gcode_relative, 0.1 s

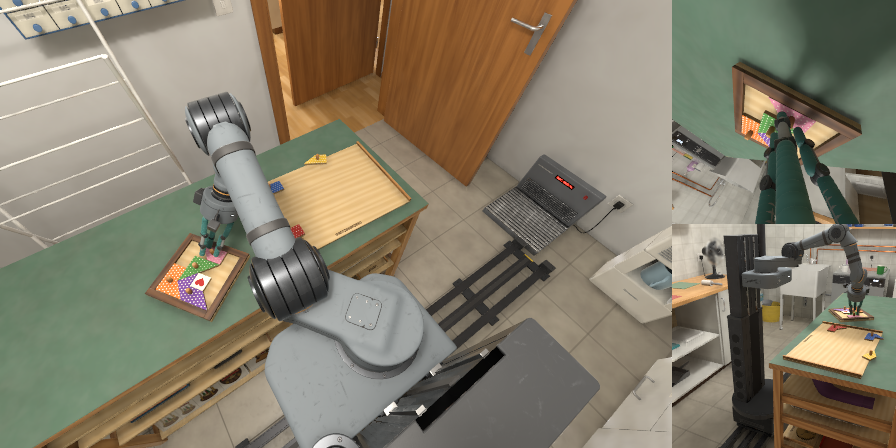R 553 209 54, -9 54 -83, 15 -82 -55, 29. Base. Camera -2 130 840, 45 -30 -84, -56 -83 0

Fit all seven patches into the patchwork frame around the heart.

G91 G1 X0.0 Y-2.4 Z9.6 A0.0 B-0.1 C-0.5 S29.0
